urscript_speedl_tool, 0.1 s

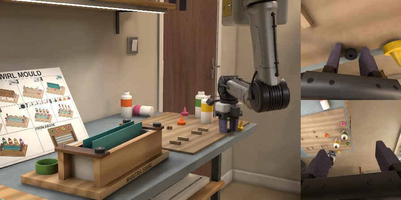R 134 -128 1981, 0 100 0, 52 0 85, 94. L 308 365 1533, 0 100 0, 88 0 47, 39. Base. Camera 388, 0 16 99, 100 0 0

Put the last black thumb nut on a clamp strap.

speedl(in_tool([0.000, 0.000, 0.000, 0.00, 0.00, 0.00]), a=5) # right
rq_move(0) # right
speedl(in_tool([0.000, 0.000, 0.000, 0.00, 0.00, 0.00]), a=5) # left
rq_move(216) # left
set_base([0.000, 0.000, 0.00])
